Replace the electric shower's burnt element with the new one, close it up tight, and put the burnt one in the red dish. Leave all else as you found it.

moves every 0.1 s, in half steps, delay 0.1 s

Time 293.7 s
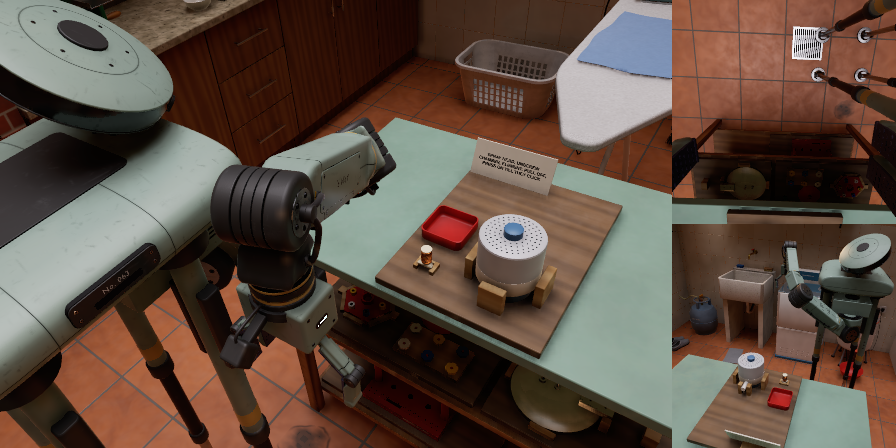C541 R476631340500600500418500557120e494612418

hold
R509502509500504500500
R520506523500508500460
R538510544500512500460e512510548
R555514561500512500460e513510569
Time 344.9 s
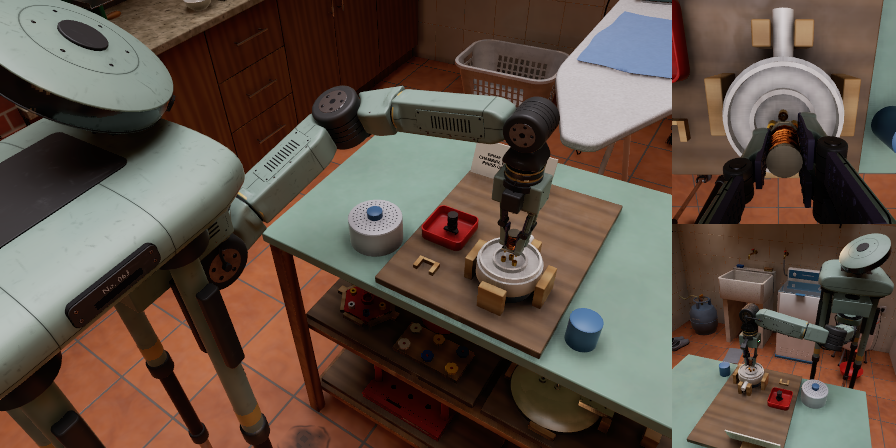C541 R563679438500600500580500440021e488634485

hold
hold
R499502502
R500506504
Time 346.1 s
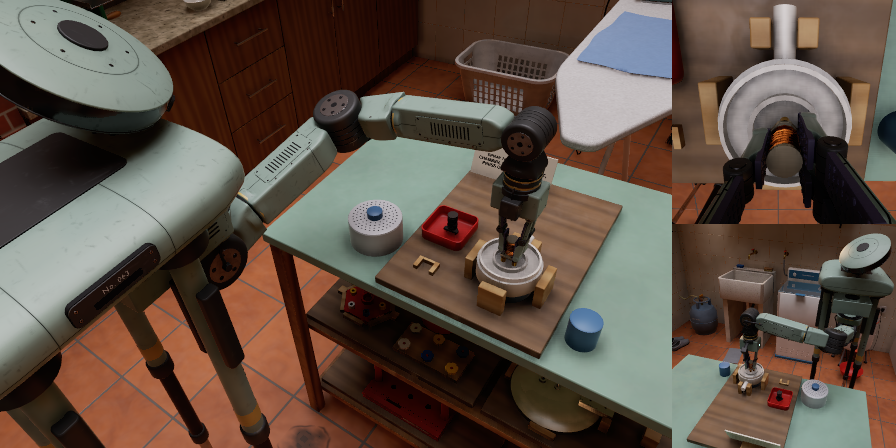C541 R563683439500600500580500440021e488637486

hold
hold
R500508500
R500516500
R500520500
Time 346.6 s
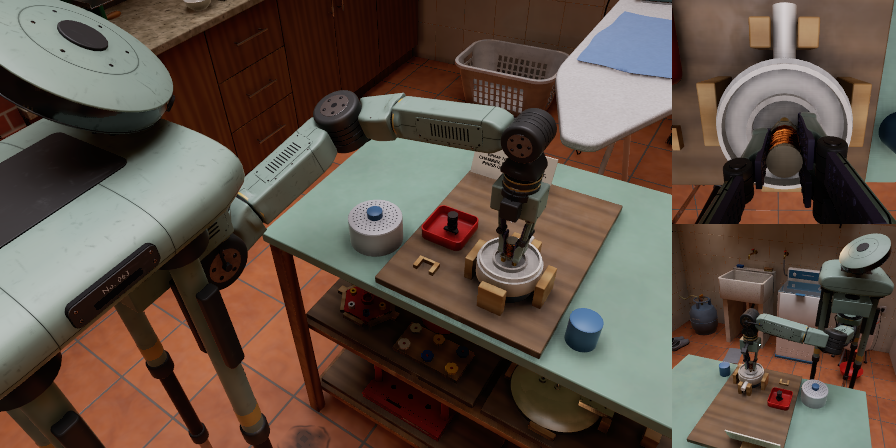C541 R563684439500600500580500440021e488637486

R500526500
R500530500
R500534500
hold
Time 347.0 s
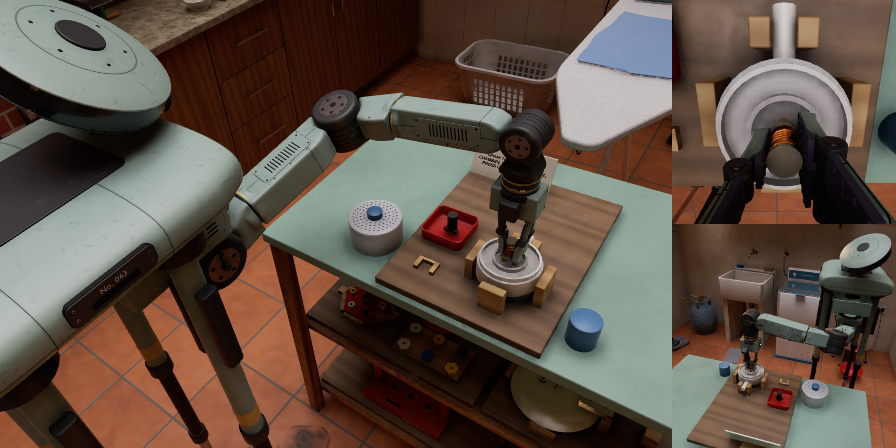C541 R563684439501600500580499440021e488637486

hold
R500522500
R500512500
R500504500499502502500
R500498500
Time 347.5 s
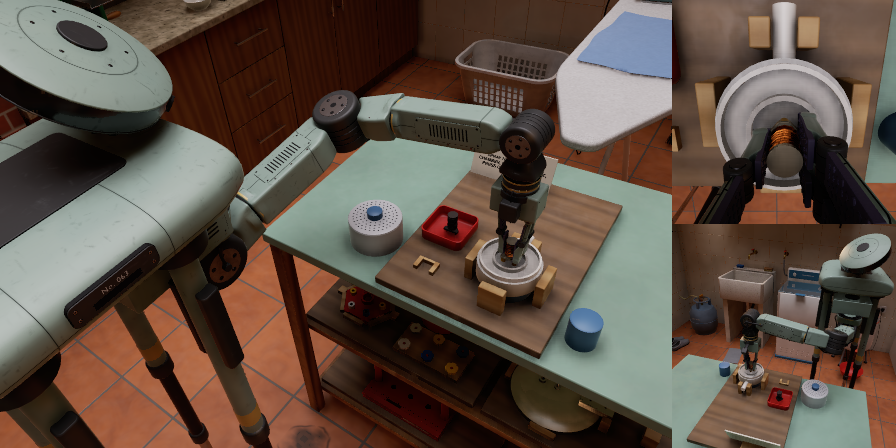C541 R563684439501600500580499440021e487637486

R500496500
hold
hold
R500496500500500500511
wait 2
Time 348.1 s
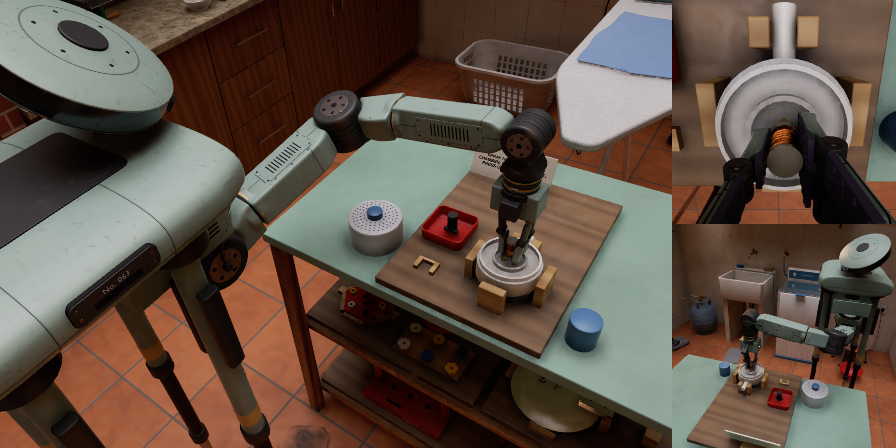C541 R563684439500600500579500439021e488637486

hold
hold
hold
R500502500
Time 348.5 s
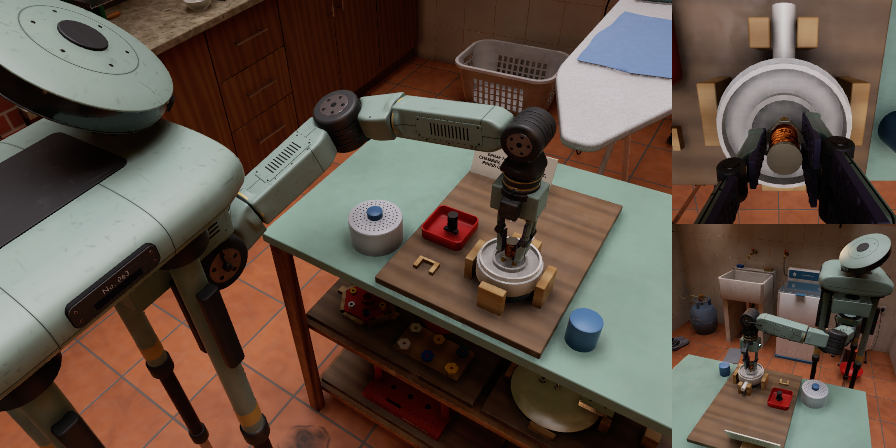C541 R563684439500600500579500439032e488637486

hold
R500492500500500500540
R500472500
R502446496
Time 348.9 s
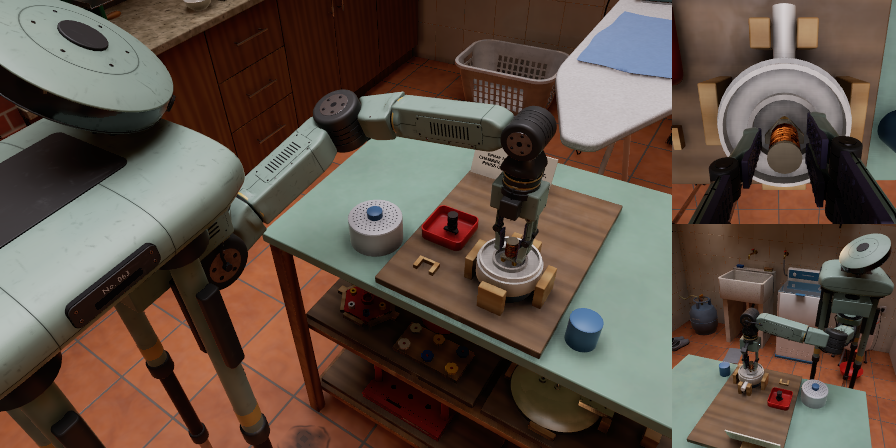C541 R563681439500600500579500439042e487636486

R505422494
R514418485
R526436470
R538470454
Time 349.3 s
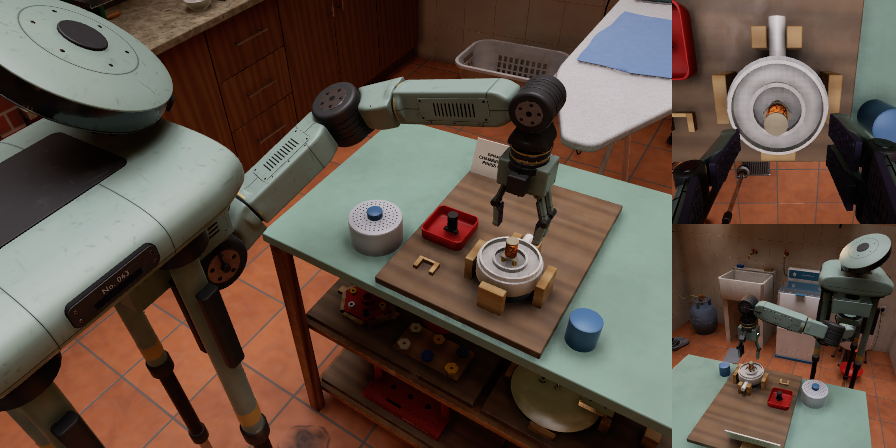C541 R565667437500600500579500439072e489630481

R553508439
R558540433
R561560432
R555570438
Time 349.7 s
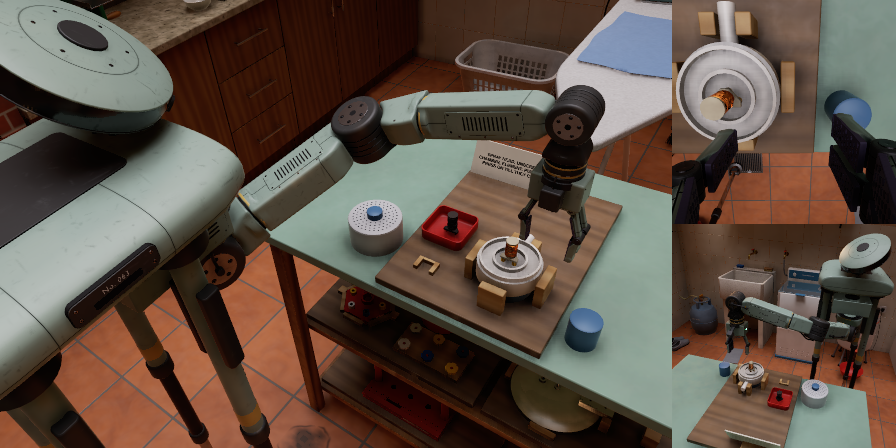C541 R576670424499600500579500439072e498631467

R553578439
R548578444
R545574451
R535562462
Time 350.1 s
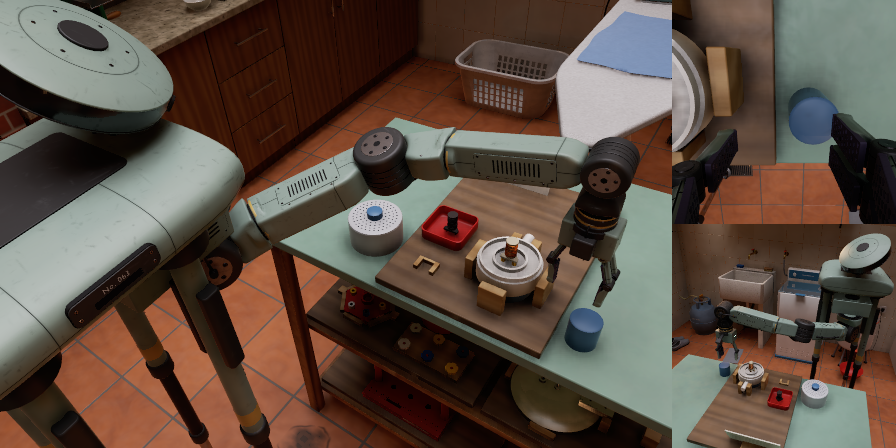C541 R587687410499600500579501439072e507641449

R525546472
R514528485
R507512495
hold
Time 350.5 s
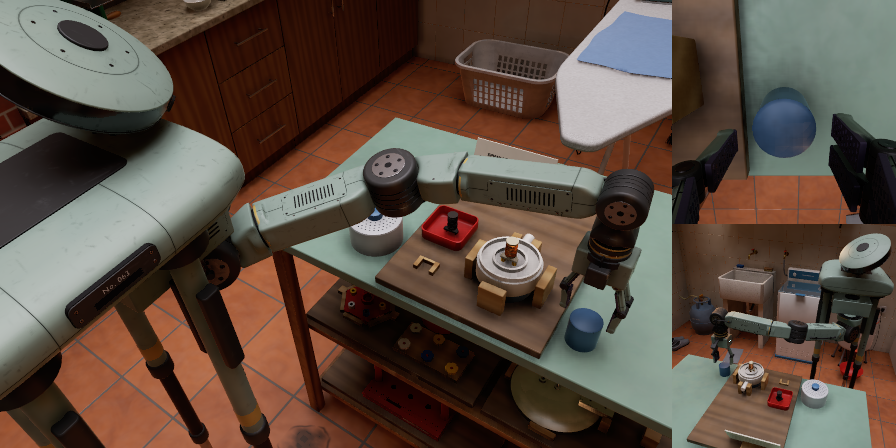C541 R591694406500600500579500439072e509645444

R500500500
hold
R500508500
R500524500
R499540502
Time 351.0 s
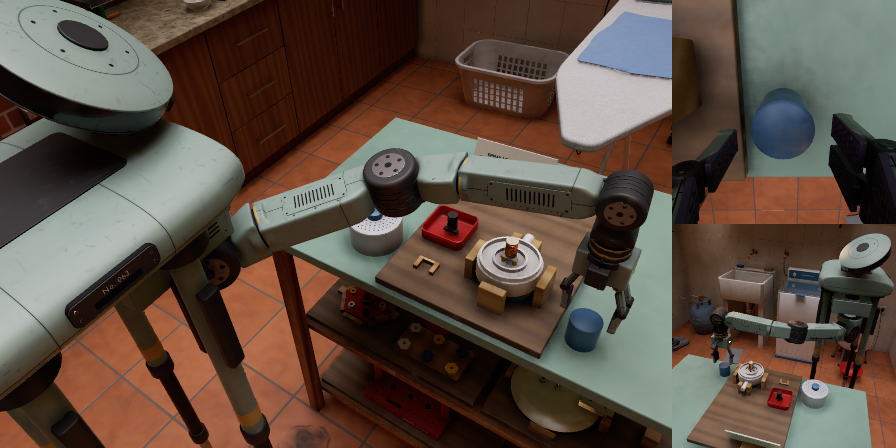C541 R591695406500600500579500439072e510646445

R499548502
R499546502
R500536500
R500524500
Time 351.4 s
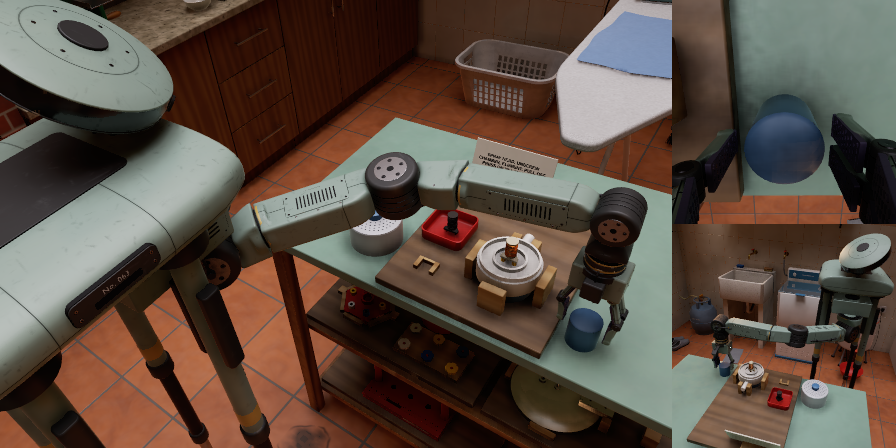C541 R590703407500600500579500439072e510649447

hold
hold
R500498500500500500469
hold
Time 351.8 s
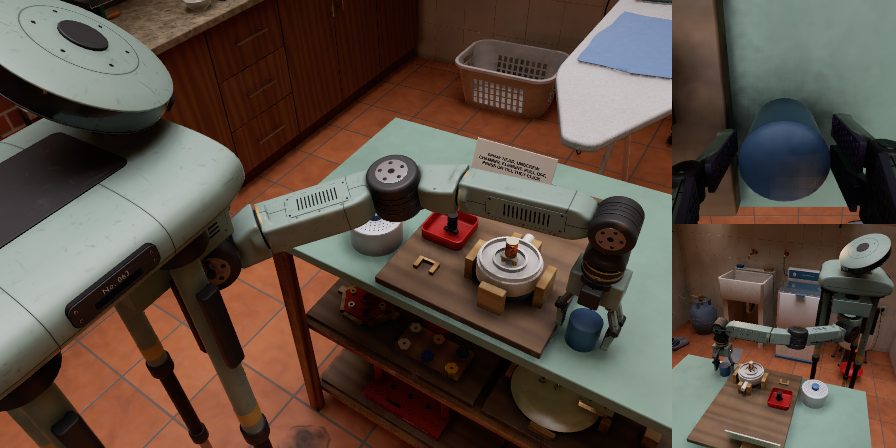C541 R590706407500600500579500439072e510651448

hold
hold
hold
hold
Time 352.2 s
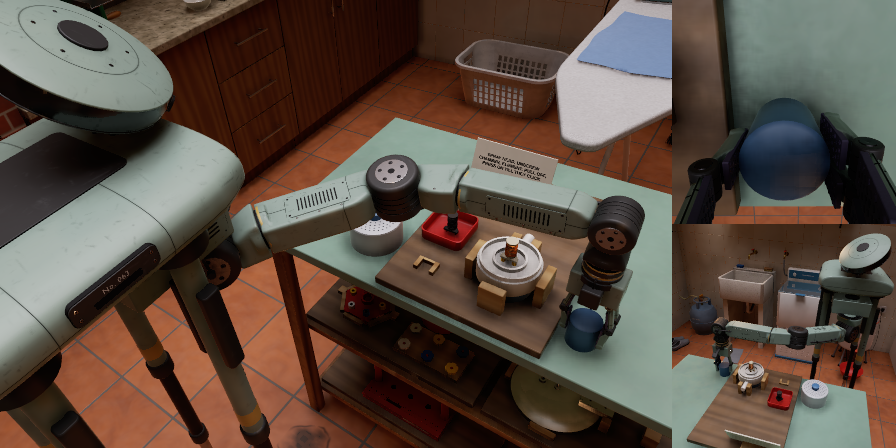C541 R590706407500600500579500439055e510651447

hold
hold
hold
hold
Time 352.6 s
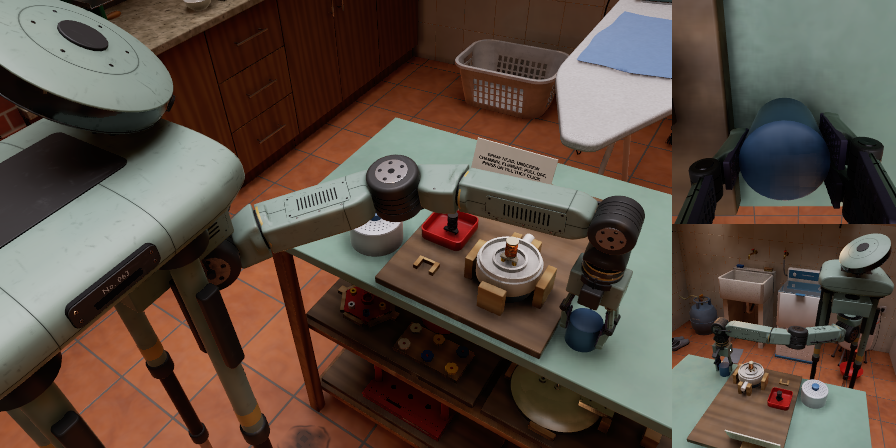C541 R590706407500600500579500439054e510651447

R500480500
R497456501
R487426512
R477410524
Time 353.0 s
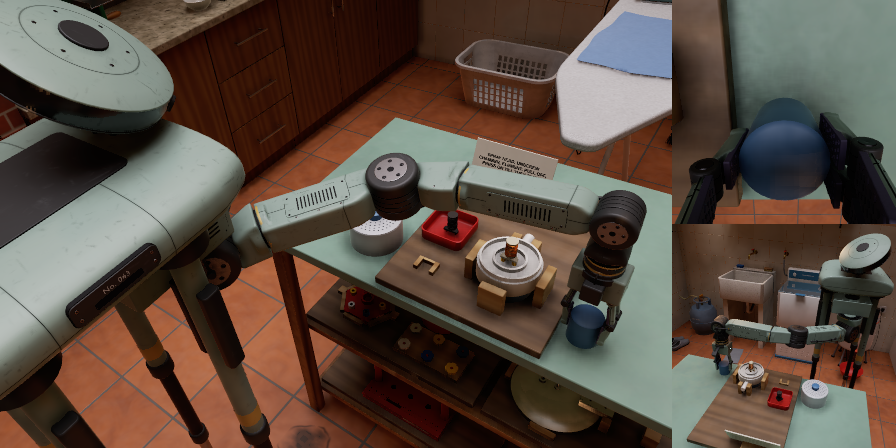C541 R590702407500600500579500439054e510649447

R467402539
R459404547
R453408555
R449414557
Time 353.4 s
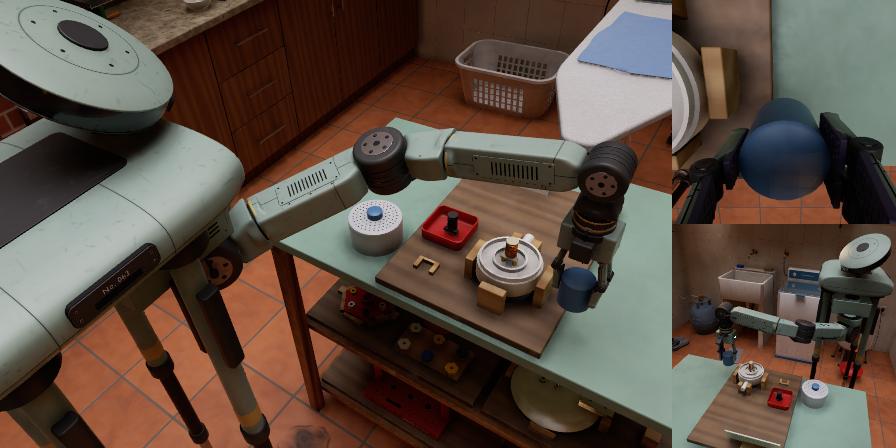C541 R583680415501600500579499439054e503636458

R444422564
R441432569
R441456569
R444484564
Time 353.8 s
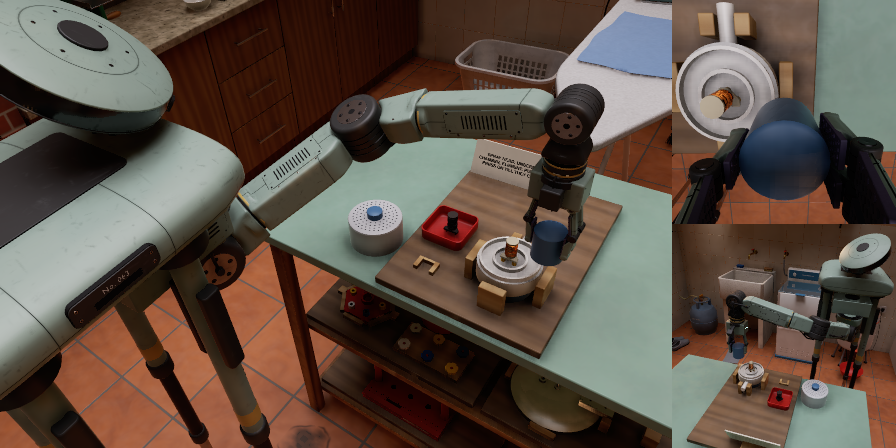C541 R573666427501600500579499439054e496629468

R455524549e464512563
R473552531
R488562514
R496556504
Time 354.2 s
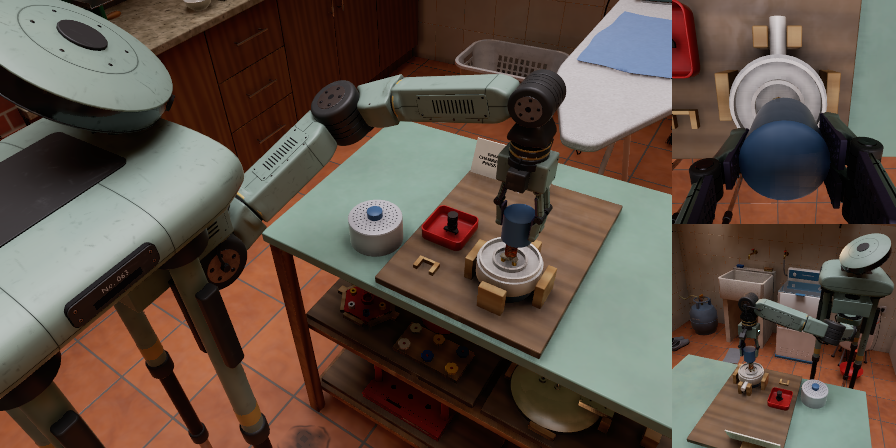C541 R564668438500600500579500439054e488630481

R500540500
R500526500
R500512500
hold
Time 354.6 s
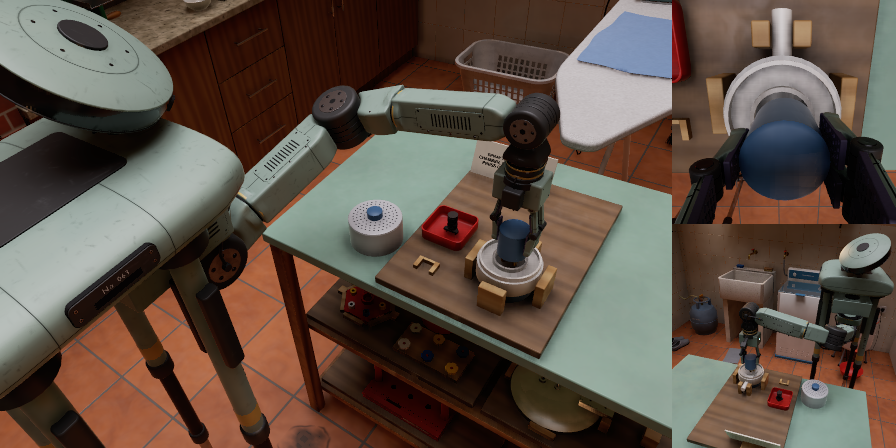C541 R563678438500600500579500439054e488634484

hold
R502508501508500511500
R504514502514500521500
R503516499512500517500
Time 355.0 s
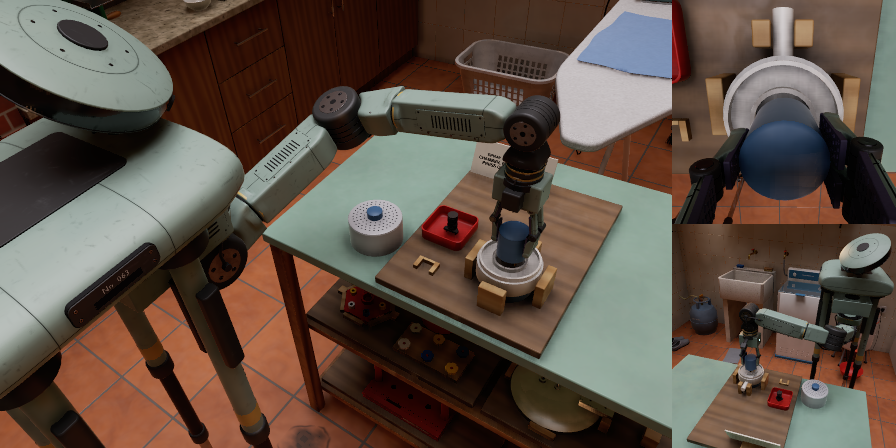C541 R563679439498600502579503439054e489634483

R500514500
R500508500
R504504497
R504504497498500495500
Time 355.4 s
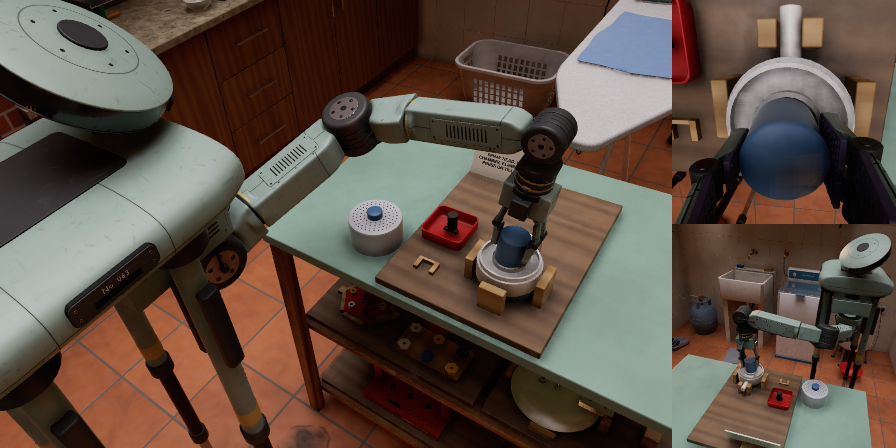C541 R564681438490599507579512440054e492635479

R499506502494500490500
R496506504489500486500
R494508504488500487500
R496504503493500492500
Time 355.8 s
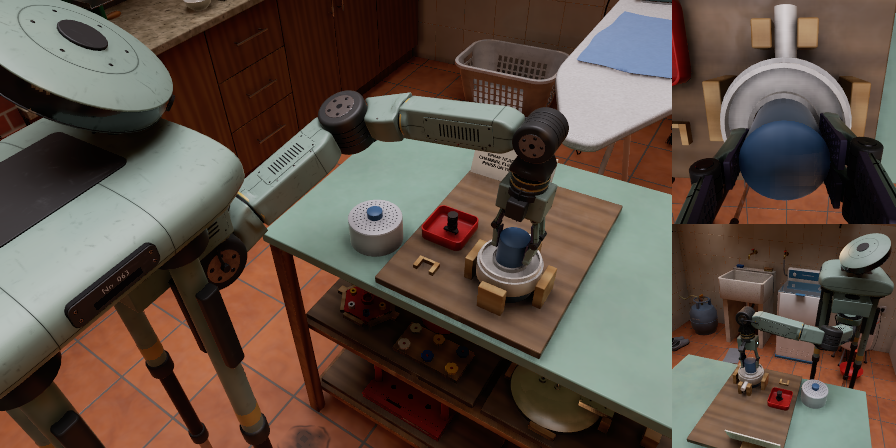C541 R564683439498600502579503439054e488636485

hold
R500500500
hold
hold
R500506500
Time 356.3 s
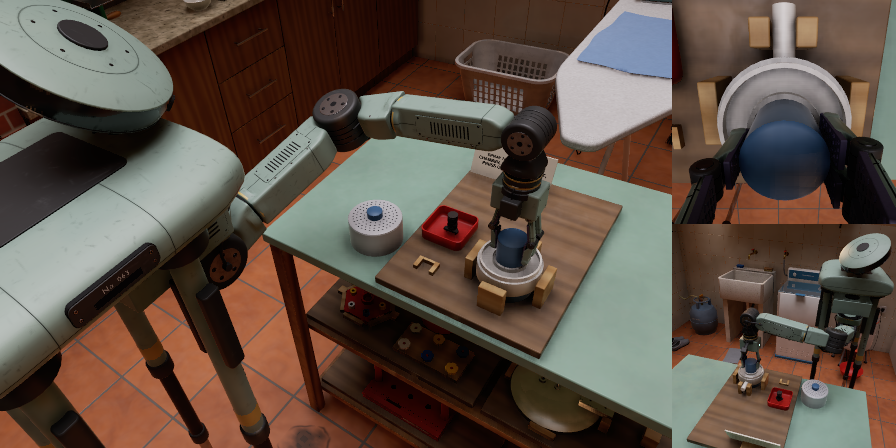C541 R563683439500600500580500439054e487636486

R500514500
R500518500
R500522500
R500526500
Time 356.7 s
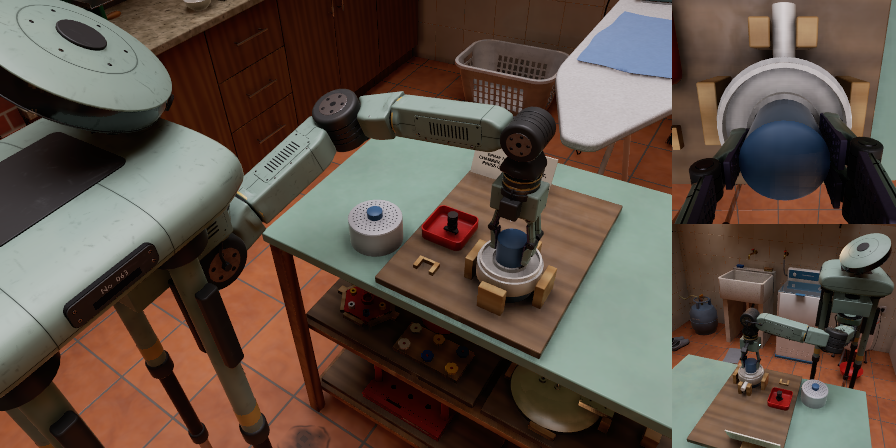C541 R563683439501600500580500439054e487636486

R500528500
R500528500
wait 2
R500518500
R500510500
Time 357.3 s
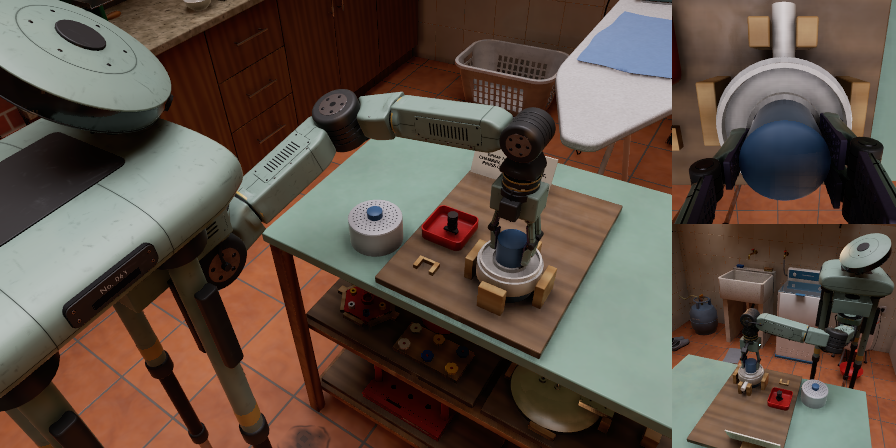C541 R563684439501600500580499439054e488637486

R500504500
R500498500
R500496500
hold
hold
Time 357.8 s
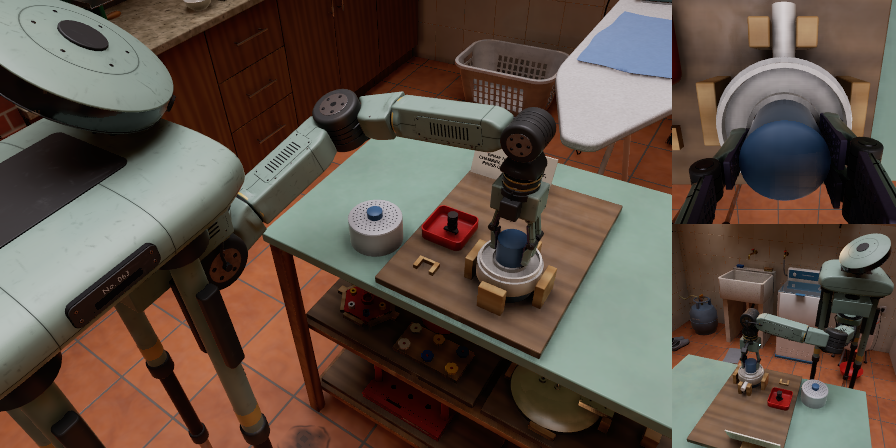C541 R563684439500600500580500439054e488636486

R500498500500500500510
hold
hold
hold
